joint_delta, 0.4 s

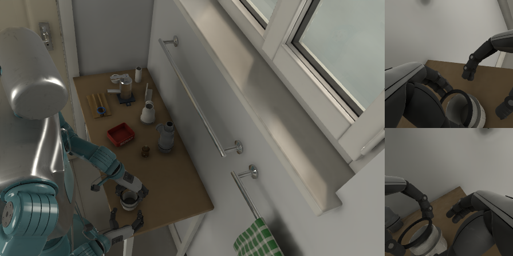R joints -27 28 -22 112 24 6 65, 318 -107 808, 36 88 -30, 93 -37 0, 74, tips 15 2 124, 21 91 125, 4 91 125. L joints 14 1 -56 116 -12 -88 29, 339 -55 832, 0 1 -100, -90 43 1, 65, tips 15 -4 125, 21 -84 126, 4 -85 125. Torso joints 314. Base. Camera 184 -605 1949, 34 56 -76, 93 -31 19

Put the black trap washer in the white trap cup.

R500500500500500500500501t500500500i500500500m500500500 L496503501494500514503485t500487500i500509499m500505499 B500500500
